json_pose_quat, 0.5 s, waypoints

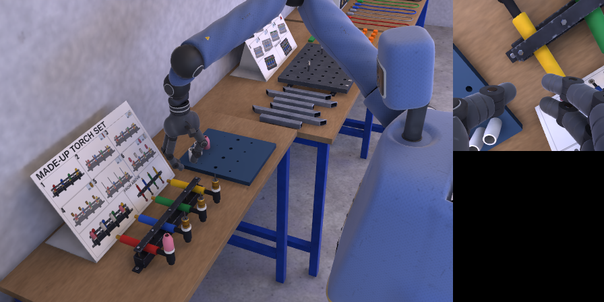R 701 4 99, -1 1 -100, 55 83 1, 28, tips 0 -26 177, 15 25 178, -15 25 178. Base. Camera -79 963 998, 45 -68 -58, -86 -52 -5
{"arm": {"position": [0.701, 0.004, 0.099], "rotation": [0.005, -0.288, -0.957, -0.005], "gripper": 0.028, "thumb": [0.000, -0.026, 0.177], "index": [0.015, 0.025, 0.178], "middle": [-0.015, 0.025, 0.178]}, "base": [0.000, 0.000, 0.000]}

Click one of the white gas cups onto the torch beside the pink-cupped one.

{"arm": {"position": [0.761, -0.114, 0.071], "rotation": [0.001, -0.413, -0.911, 0.002], "middle": [-0.015, 0.024, 0.178]}}
